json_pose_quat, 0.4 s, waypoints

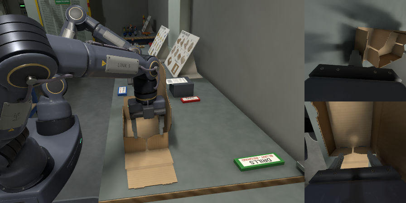R 461 -114 79, 2 0 -100, 100 8 2, 75. L 438 217 46, 2 -49 -87, 4 -87 49, 0. Base. Camera 432 -674 462, 7 90 -43, 99 -10 -3
{"right": {"position": [0.461, -0.114, 0.079], "rotation": [0.004, 0.678, 0.735, 0.007], "gripper": 0.075}, "left": {"position": [0.438, 0.217, 0.046], "rotation": [0.251, 0.968, 0.021, 0.005], "gripper": 0.000}, "base": [0.000, 0.000, 0.000]}

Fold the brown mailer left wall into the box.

{"right": {"position": [0.458, -0.114, 0.068], "rotation": [-0.001, 0.678, 0.735, 0.002], "gripper": 0.076}, "left": {"position": [0.437, 0.216, 0.021], "rotation": [0.261, 0.965, 0.023, 0.004], "gripper": 0.015}}
